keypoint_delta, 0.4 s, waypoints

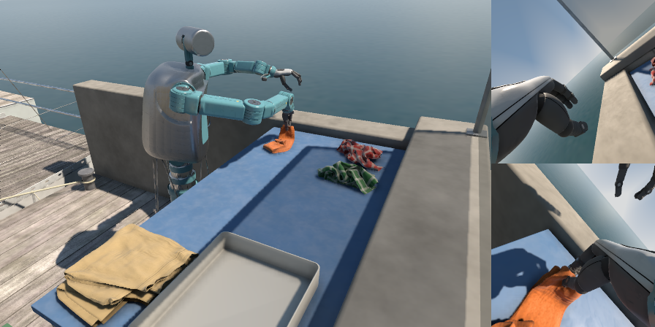R 208 689 1764, 2 100 4, 36 -4 93, 1, tips 15 33 125, 22 48 125, 8 50 126. L 263 515 1949, 57 82 -5, -81 58 7, 42, tips 15 -18 124, 21 -75 125, 4 -75 125. Base. Camera 752, -1 46 89, 100 3 0

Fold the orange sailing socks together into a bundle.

R487480467508499522506497512t504538481i496475486m496488493 L501500500495503500503497499t500500500i500500500m500500500 B500500500
